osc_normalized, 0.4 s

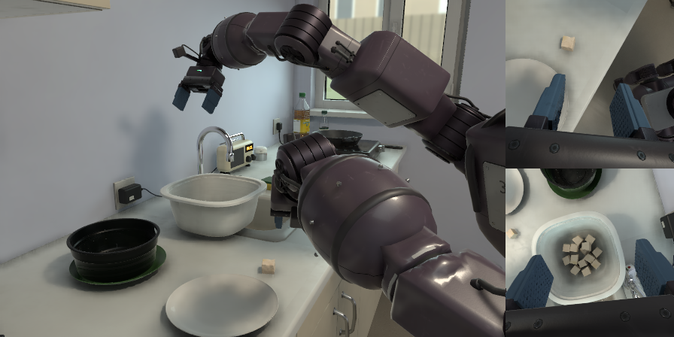R 625 -632 328, 47 32 -82, 58 -81 1, 94. L 534 -180 171, -24 -64 -73, -92 39 -4, 53. Camera 823 426 430, -31 -92 -25, -95 32 0

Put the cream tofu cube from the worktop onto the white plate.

[-0.009, -0.020, 0.009, 0.008, 0.004, -0.011, -1.00, 0.007, -0.485, -0.281, 0.133, -0.018, -0.038, 0.07]
